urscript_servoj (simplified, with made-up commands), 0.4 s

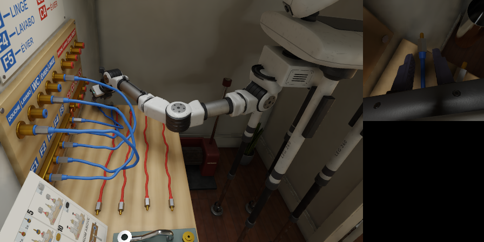R joints -20 82 85 74 -78 -53 -2, 924 -285 57, 41 -49 -77, -78 -63 -1, 29. Torso joints 645. Camera 737 754 709, -19 -78 -60, -98 15 12
servoj([-0.3520, 1.4301, 1.4802, 1.2853, -1.3693, -0.9220, -0.0423])
rq_move(188)
set_torso([0.645])

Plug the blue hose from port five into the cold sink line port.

servoj([-0.3145, 1.3944, 1.4866, 1.2303, -1.3247, -0.8690, -0.0635])
